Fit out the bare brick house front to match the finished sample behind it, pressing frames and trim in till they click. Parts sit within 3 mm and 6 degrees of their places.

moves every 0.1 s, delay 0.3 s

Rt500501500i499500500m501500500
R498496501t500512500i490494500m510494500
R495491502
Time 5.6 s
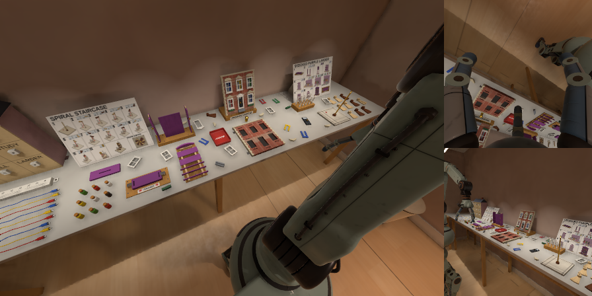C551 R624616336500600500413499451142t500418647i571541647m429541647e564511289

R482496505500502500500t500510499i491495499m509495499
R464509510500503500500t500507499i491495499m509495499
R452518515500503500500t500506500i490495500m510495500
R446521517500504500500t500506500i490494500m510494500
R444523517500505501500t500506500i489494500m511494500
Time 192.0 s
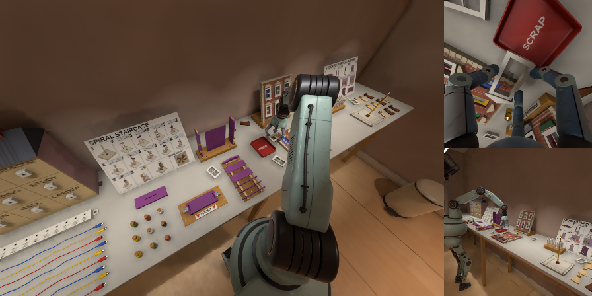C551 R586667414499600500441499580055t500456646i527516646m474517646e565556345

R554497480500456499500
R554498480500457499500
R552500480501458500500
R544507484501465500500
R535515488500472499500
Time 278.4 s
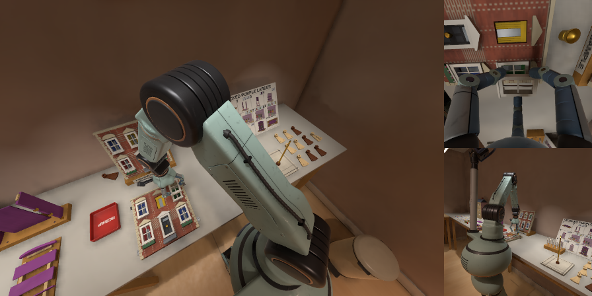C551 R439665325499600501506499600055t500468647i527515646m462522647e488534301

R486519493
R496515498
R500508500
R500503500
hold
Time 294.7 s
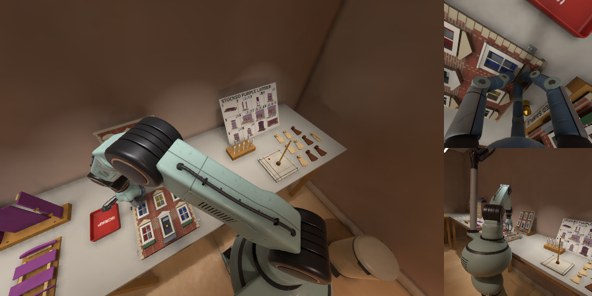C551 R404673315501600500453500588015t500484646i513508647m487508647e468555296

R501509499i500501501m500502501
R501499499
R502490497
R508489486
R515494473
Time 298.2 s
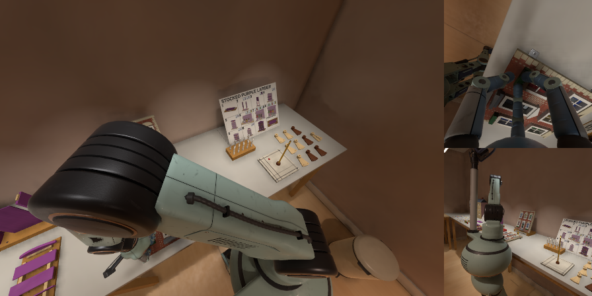C551 R429673270500600500452500588016t500484646i513508647m486508647e475537273

R522503504
R507508501
R500511500
R500511500
Rm500501501
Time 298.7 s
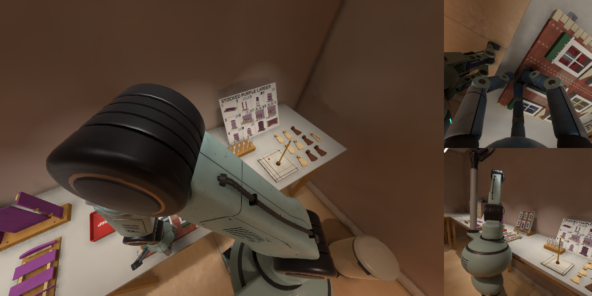C551 R449672274500600500453500588015t500484646i513508646m487508646e483529276

R500507499i500502502m500501502
R500500499i500502502
R500492500i501502503m499501503
R500492500m499501502
Ri500499500m500500501
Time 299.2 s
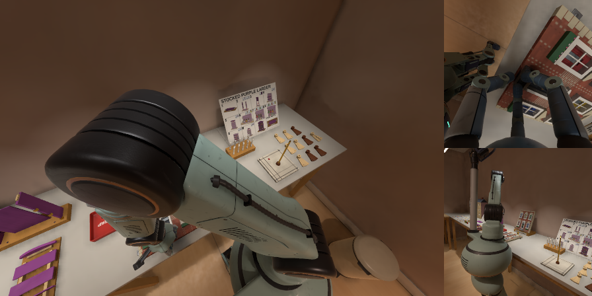C551 R449674274500600500453500588014t500484646i513507645m487507645e482530276

R500499500m500500499
hold
hold
hold
R517500518
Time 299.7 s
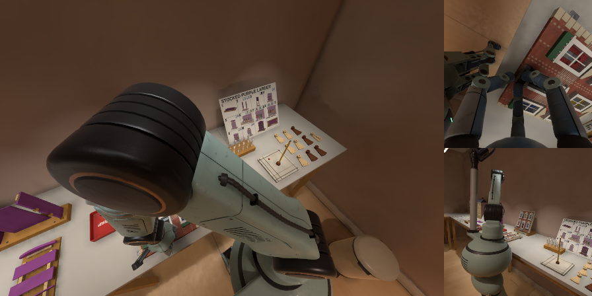C551 R450671274500600500453500588015t500484646i514508647m487508647e484528276

R534500534
R535500535
R529501528
R516506516
R504512505
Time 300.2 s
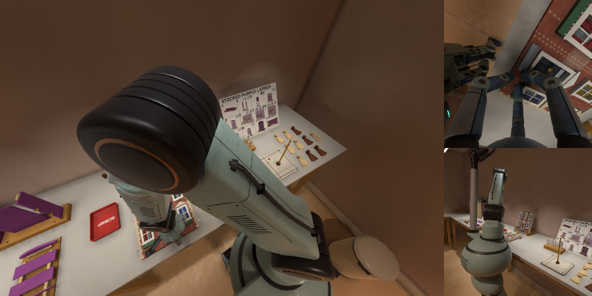C551 R459671283500600499453500588015t500484646i514508647m486508647e487527281

R500514500
R499512500
Rm501500501
R501508499i501502501
R501500499m501501502
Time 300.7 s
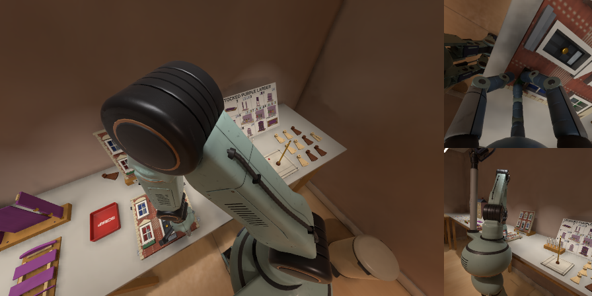C551 R464675289500600500452500588015t500484646i513506646m486507646e487528287

R499492501i500503502m501501502
R493491512i500501501
R488495523
R483499532m500500499
R480500536
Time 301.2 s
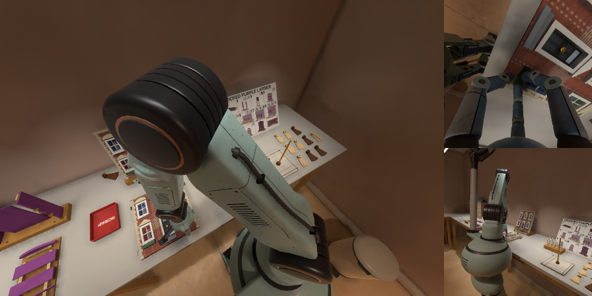C551 R464673290500600500452500588015t500484646i514508647m487508647e489527287

R482500534
R486501527
R492506515
R497511505
R499513500
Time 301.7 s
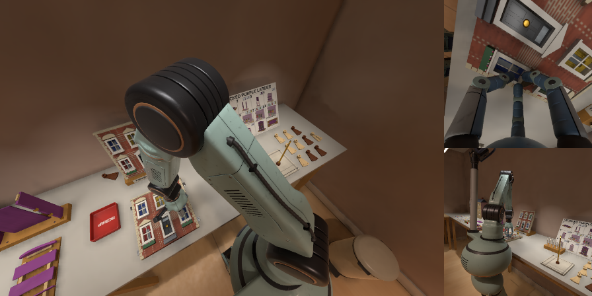C551 R455672307500600499453501588015t500484646i514508647m487508646e489530295

R500512500
Rm500501501
R502508499
R502498498
R502489498m499502502
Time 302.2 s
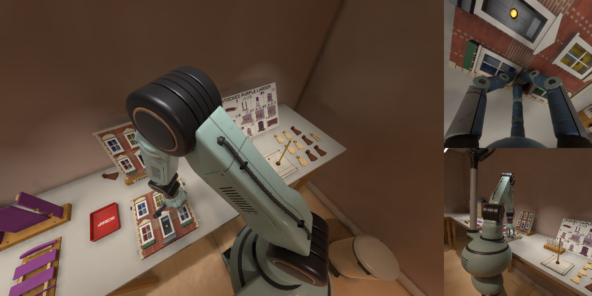C551 R453676311499600500453500588014t500484646i513507645m487506645e486534298

R500489499
R500495500
hold
Rm501499500
R500499500t500494500i505503499m495503499
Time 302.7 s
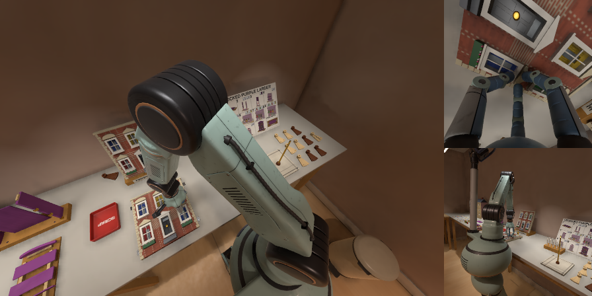C551 R453672310500600500452500588016t500484646i514508647m486508647e488531297

R501493500t500482500i515509499m485509499
R501486503t500471500i525514500m475514500
R502480517t500465500i532518500m468518500
R502476532t500463500i534519500m466520500
R504473543t500462500i535520500m465520500
